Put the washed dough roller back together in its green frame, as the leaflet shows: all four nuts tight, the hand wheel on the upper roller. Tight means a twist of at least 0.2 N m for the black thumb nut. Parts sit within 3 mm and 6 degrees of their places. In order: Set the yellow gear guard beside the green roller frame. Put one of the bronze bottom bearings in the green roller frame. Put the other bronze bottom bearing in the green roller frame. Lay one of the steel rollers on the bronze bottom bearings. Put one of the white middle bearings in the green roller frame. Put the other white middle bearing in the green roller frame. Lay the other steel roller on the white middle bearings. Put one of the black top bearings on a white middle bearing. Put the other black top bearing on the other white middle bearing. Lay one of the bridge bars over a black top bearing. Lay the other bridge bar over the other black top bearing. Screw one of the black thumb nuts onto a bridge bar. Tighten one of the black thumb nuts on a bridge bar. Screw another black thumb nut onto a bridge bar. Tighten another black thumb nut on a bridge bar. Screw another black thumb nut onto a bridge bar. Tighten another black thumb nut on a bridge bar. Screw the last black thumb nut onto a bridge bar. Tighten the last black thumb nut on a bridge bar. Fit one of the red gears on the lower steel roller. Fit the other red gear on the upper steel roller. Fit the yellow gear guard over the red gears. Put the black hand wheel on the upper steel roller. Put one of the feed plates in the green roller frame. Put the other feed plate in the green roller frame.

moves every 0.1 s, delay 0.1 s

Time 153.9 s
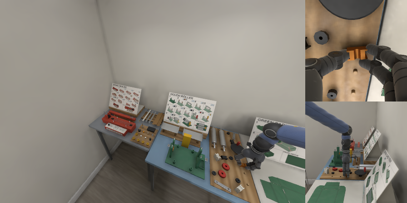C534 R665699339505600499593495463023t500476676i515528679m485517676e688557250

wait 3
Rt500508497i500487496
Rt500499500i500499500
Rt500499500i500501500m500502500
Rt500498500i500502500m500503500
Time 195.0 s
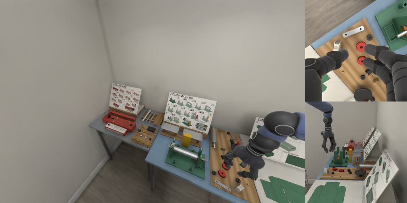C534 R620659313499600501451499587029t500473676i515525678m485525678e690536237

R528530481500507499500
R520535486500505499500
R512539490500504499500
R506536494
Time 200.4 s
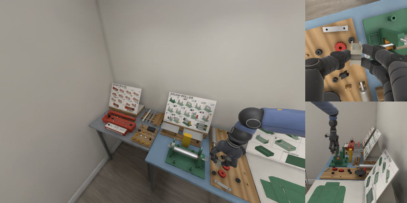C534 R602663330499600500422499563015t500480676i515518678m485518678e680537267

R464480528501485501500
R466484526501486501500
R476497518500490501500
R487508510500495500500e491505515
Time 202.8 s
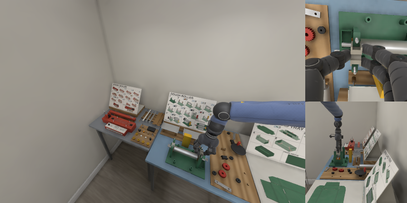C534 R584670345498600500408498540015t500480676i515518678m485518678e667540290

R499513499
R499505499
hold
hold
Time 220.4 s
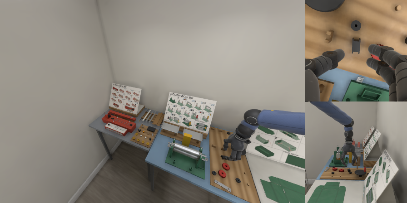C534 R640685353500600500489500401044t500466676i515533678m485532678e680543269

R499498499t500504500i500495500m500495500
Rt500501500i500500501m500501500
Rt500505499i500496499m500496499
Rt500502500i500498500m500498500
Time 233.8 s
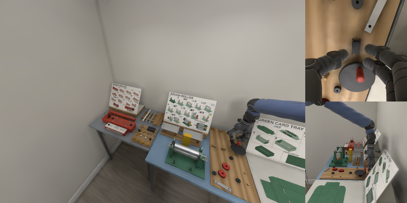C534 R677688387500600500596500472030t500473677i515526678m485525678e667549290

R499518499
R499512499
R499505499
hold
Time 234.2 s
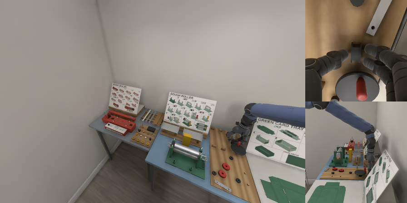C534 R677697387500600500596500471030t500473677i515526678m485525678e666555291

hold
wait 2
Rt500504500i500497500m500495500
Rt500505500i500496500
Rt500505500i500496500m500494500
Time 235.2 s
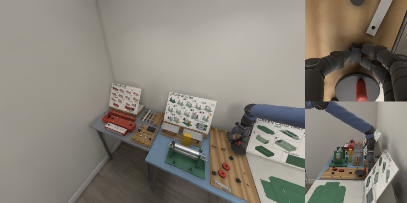C534 R677697387500600500596500471018t500479677i515521678m485519679e666555291

Rt500512495i500493497m500491496
Rt500519493i500489496m500486495
Rt500519492i500487495m500484494
hold
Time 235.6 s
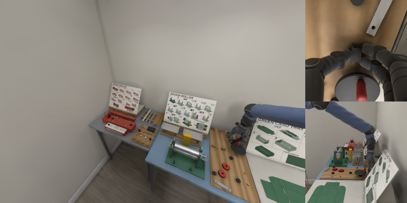C534 R677697387500600500596500471015t500481676i515520677m485518678e666555291

hold
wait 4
R498497499
R498489499
R499481500
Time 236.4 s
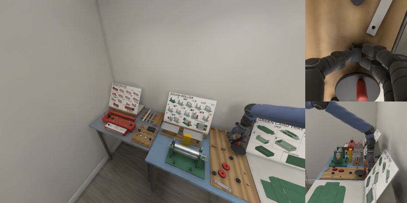C534 R676697387500600500596500471015t500481676i515520677m485518678e666555291

R499477500
R499478500
R499486500
hold
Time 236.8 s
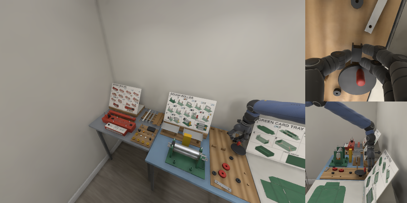C534 R677689387500600500596500471015t500481676i515520677m485518678e668550289

hold
R498485499
R498470499
R497455499500501500500
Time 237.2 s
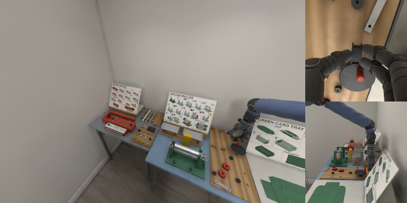C534 R676683387500600500596500471015t500481676i515520677m485518678e668546288

R495449497499504500500e499473496
R488446495499510500500
R480450492499518500500
R473459489499526500500
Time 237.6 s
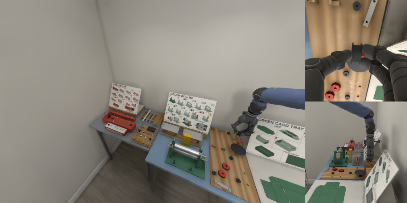C534 R673664385501600500592499461015t500481676i515520677m485518678e669536284

R468468486499531500500
R465479485499533500500
R464486485499534500500
R464493485499534500500e504505495
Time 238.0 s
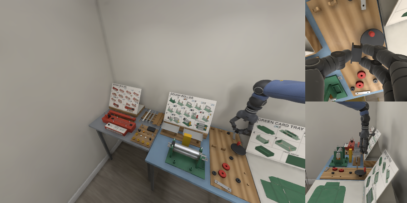C534 R660652380501600500565499424015t500481676i515520677m485518678e673531277

R464496485499533500500e503503496
R464498485499533501500e499495500
R464499484499533501500e498496502
R464498484499534500500e501504500
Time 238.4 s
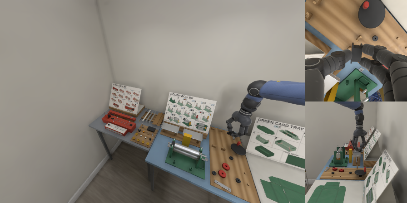C534 R645651373501600499521499402015t500481676i515520677m485518678e674530275

R465499484499534500500e499501502
R465499484499534501500e497494503
R465498484499533501500e499498501
R465498484499533500500e501506501
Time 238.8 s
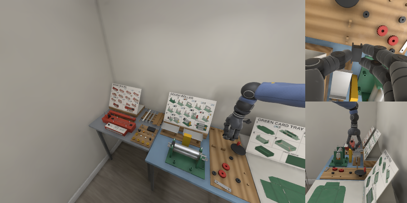C534 R629651365500600498465498407015t500481676i515520677m485518678e674529275

R465499484499534500500e500507503
R464499485499534501500e496495505
R464499485499533501500e495493506
R464498485499533500500e498502505
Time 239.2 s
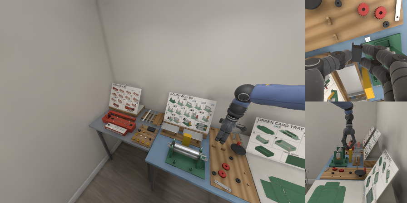C534 R616651360499600498428498431015t500481676i515520677m485518678e673528276

R465498484499534500500e500509504
R465499484499534501500e500510504
R466499484499533501500e500509504
R465499484500533501500e497505506
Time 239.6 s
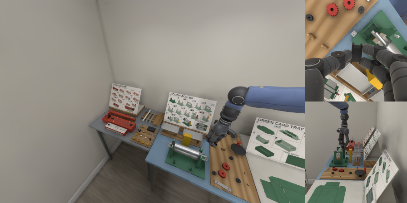C534 R602651353498600498403498474015t500481676i515520677m485518678e672529279

R465500484500534501500t500517493i500486494e493494508
R466508485499532501500e492499512
R469517487499529501500e494512513
R480523491499519501500e497518510
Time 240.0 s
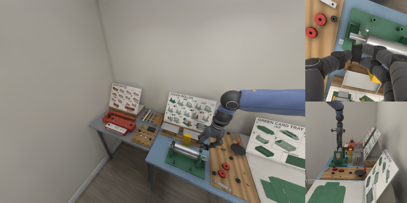C534 R586655346497600499404497528015t500481676i515519677m485518678e668530285

R491522495500509500500e501518505
R497513497
hold
hold
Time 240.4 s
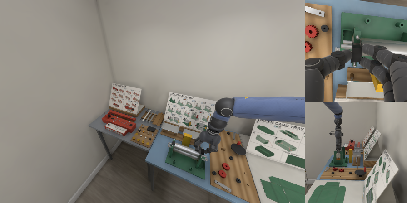C534 R584662345497600499406497535015t500481676i515519677m485518678e667535287

hold
R498501500501500499500
R498504500502500498500
R498505500
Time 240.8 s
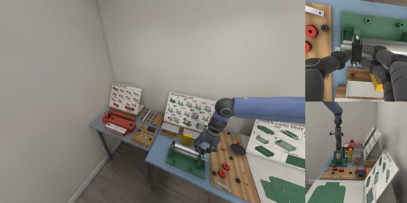C534 R584662345498600500406498535015t500481676i515519677m485518678e667535288

R499505499
R499505499
R499504499
R498502500
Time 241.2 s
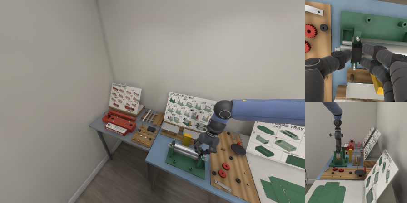C534 R584665345499600501406498535015t500481676i515519677m485518678e667537288

hold
hold
hold
R499500499
R499501499
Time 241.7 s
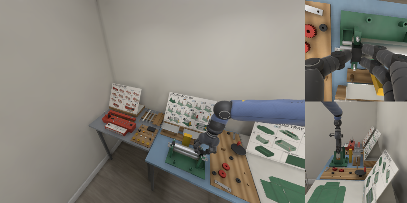C534 R584666345499600501406498535015t500481676i515519677m485518678e667537289

hold
hold
hold
Rt500509497i500493498m500492497
Rt500499500i500499500m500499500
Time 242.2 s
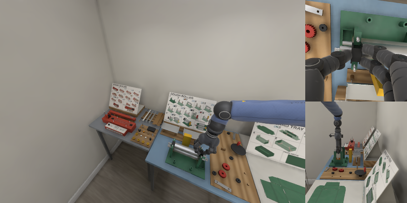C534 R584666345499600501406498535015t500481676i515519677m485518678e667538289

Rt500499500i500501500m500501500
Rt500498500i500503500m500503500
Rt500498500i500504500m500504500
R498499500
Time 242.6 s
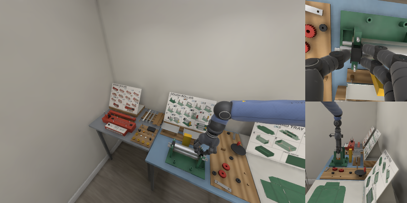C534 R584666345499600501406498535021t500477676i515522677m485520678e667538288

Rt500499499i500500499
Ri500498499m500502500
Ri500498500
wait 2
Rm500499500
R499492499
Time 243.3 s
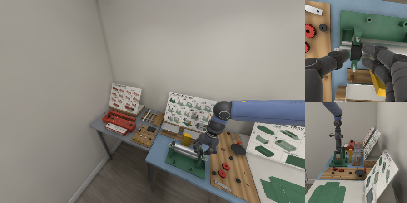C534 R584666345499600501406498535023t500477676i515522677m485523678e667538289

R499479499
R508473504501505500500t500499500i500501500m500502500e505484488
R524477513502514500500t500498501i500502501
R538488519503521500500
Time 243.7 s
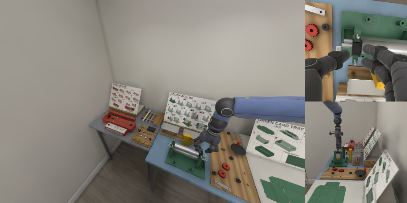C534 R587658346499600502408498540024t500476676i515522677m485523678e670532284

R546497522503524500500i500502501
R548502522503525500500e515509478
R548502523504525500500e513506479
R547502523504525499500
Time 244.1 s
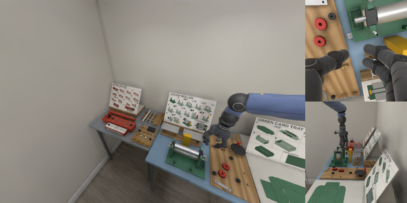C534 R604658355499600506425495566026t500475676i515524678m485524678e674535276

R546502522504526498500
R547502523504526497500
R546502523504525497500e504507495
R547503523503525497500e501506500
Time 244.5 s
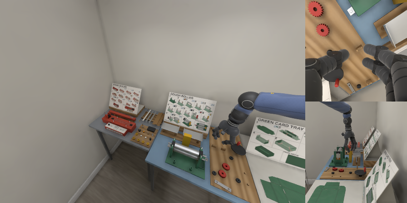C534 R625659365504599511455492589027t500475676i515524678m485524678e678537271

R546503523503525497500e499507504
R547503523503526497500e498508506
R546502523503525496500e496508510
R546502523502525496500e493509515
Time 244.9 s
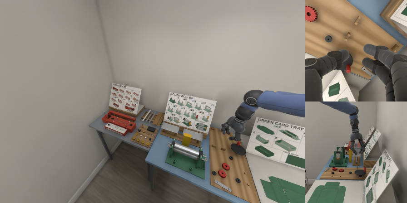C534 R646661375511599511492489599027t500475676i515524678m485524678e678539272

R547502524502526495500e490509520
R546502524502525495500e488510523
R547502524501525495500e485510526
R546504523501525495500
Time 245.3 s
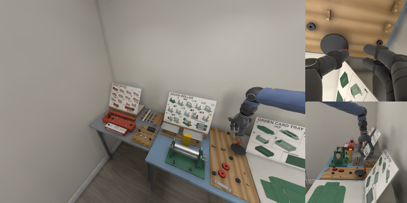C534 R670662387520598507533487593027t500475676i515524678m485524678e672543282

R546506524501525495500
R542513522500523495500
R538523520500521495500
R529531516500516496500
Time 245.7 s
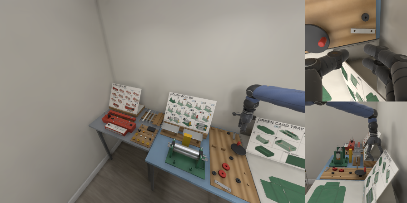C534 R690667396526597498563485576027t500475676i515524678m485524678e662552296

R519538510500511497500e472537532
R510537505500506497500e476532525
R503531502
R499519501501500498500
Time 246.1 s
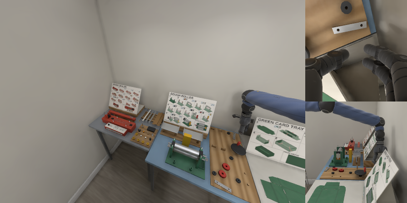C534 R698681400527596493574484566027t500475676i515524678m485524678e654562304

R498508499
hold
hold
hold
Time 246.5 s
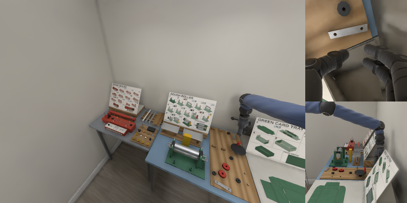C534 R698687400529596494574482565027t500475676i515524678m485524678e653566305

R498510498
R498521497
R498523498
R498517499
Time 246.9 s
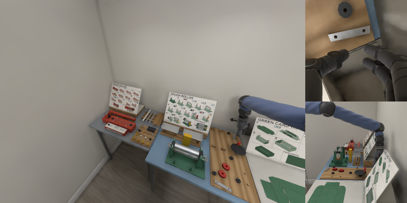C534 R698692400529596494574482565027t500475676i515524678m485524678e653569306

R495512498
R493505497
R489501495
R486501494t500498501
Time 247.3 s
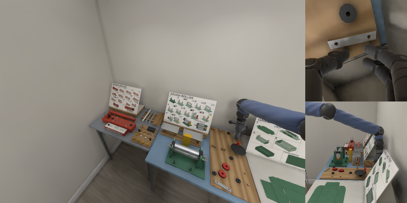C534 R697698399529596494573482565025t500477676i515524678m485524678e653573305

R484500494t500496501
R483500494t500495502
R483500493t500494502e502500497
R485498494t500494502e500498500
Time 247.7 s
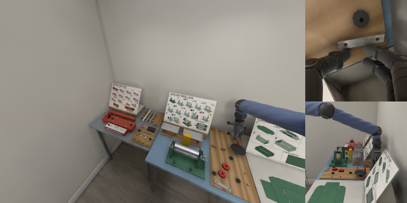C534 R692698398529596494573482565024t500478675i515524678m485524678e655572304

R489490496500501500500t500493502
R494481498t500494502
R497475498t500499500
R499475498t500502499
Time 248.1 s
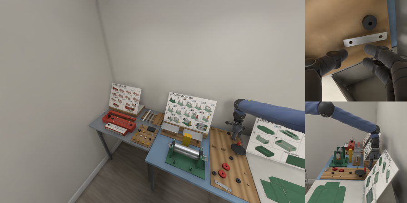C534 R687694396529595494574481565030t500471677i515524678m485524678e657568301

R498484499t500503499
hold
hold
hold
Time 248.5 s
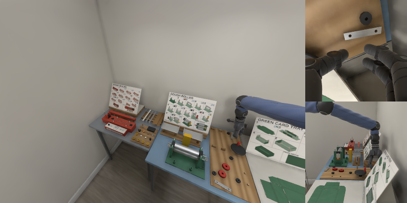C534 R687688396529596494574482565028t500474677i515524678m485524678e658564300

R498488499
R495479498
R486476494
R477480490e504488496
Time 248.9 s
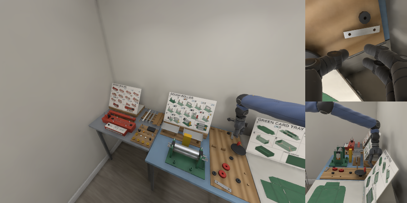C534 R687684396529596494574482565028t500474677i515524678m485524678e659562299

R477486490
R481491494
R489495496
hold
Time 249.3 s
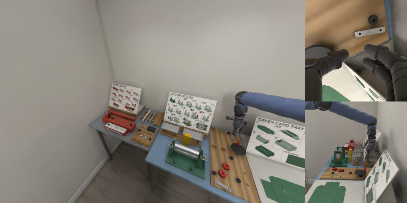C534 R679678392529595494574481565028t500474677i515524678m485524678e662556297

hold
hold
hold
R498498500
hold
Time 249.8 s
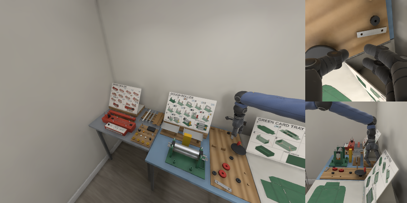C534 R678678392529596494574482565028t500474677i515524678m485524678e662556296

R497498500
hold
hold
R499498499
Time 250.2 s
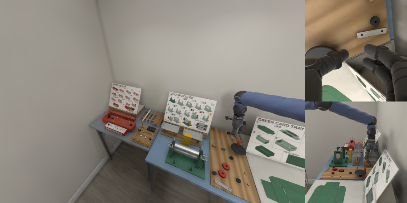C534 R677677392529596494574482565028t500474677i515524678m485524678e662556297

hold
Rt500497501i500503501m500503501
Rt500481506i500519505m500519505
Rt500461506i500542505m500537505
Rt500448500i500550500m500554500
Rt500454494i500545494m500548495
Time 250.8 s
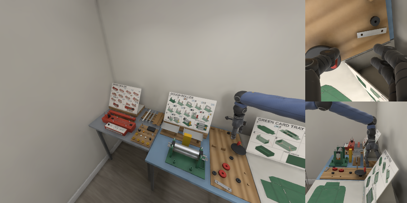C534 R677677392529596494574482565103t500436683i515563684m485561684e662556297

Ri500527495
Rt500491497i500514496
Rt500496499i500505499
hold
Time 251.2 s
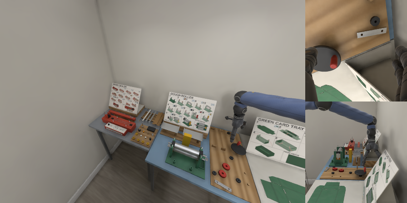C534 R677677392529596494574482565152t500410677i515590678m485590678e662556297

R499496500500498500500t500507499i500492500m500492500
R499493500499494500500t500512500i500488500m500488500
R498491501499491500500t500511499i500489499m500489499
R498491501499489500500t500509499i500490499m500489499
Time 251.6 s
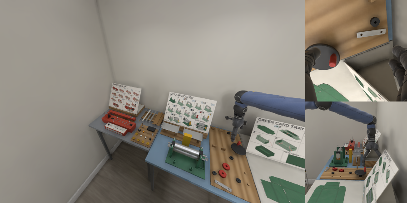C534 R677676392529595495570483569139t500418677i515580679m485580678e662555296

R499492501498487500500t500507500i500489500m500488500
R499494502497485500500t500506500i500488500m500487500
R499496502497483500500t500506500i500488500m500487500
R498496502498483501500t500507500i500488500m500488500e501496499
